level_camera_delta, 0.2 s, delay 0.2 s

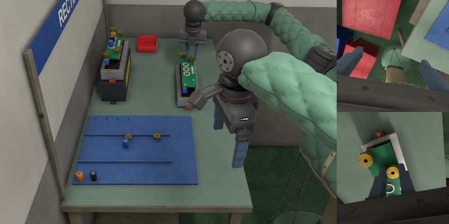R 114 757 1387, 0 100 0, 99 0 -10, 22. L 134 508 560, 0 100 0, -21 0 98, 110. Base. Camera 876, 1 61 79, 100 -2 0

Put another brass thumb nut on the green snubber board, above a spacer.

R500502499500605500478 L500500500
